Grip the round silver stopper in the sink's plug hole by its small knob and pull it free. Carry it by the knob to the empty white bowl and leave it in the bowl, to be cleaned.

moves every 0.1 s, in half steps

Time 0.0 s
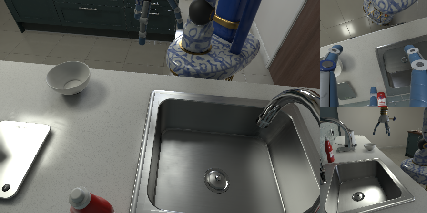C550 R493575392500600500561500421142t500418647i571541647m429541647e540511458

hold
R505508491t500506500i495497500m505497500
R515520479498498501500t500512500i490494500m510494500
R526534463498496501500t500511500i490494500m510494500
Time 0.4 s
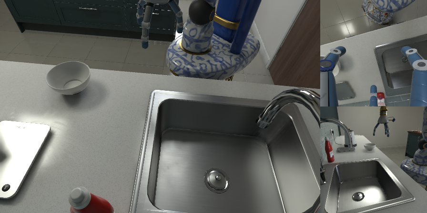C550 R495578389500600500562500421130t500427647i563536647m437536647e540511458

R534544451497494499500t500509499i491495499m509495499
R540552440496492500500t500506500i491495500m509495500
R544560430494492500500t500505500i490495500m510495500
R548564424492490501500t500506500i490494500m510494500
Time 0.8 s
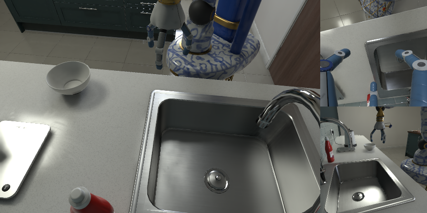C550 R504589375500600497566498425107t500436647i552530647m448530647e537512452

R548564422492488501500t500507500i490494500m510494500
R546564424492486501500t500508500i490494500m510494500
R549568425490486502500t500508500i490494500m510494500
R551570429490486502500t500508500i490494500m510494500
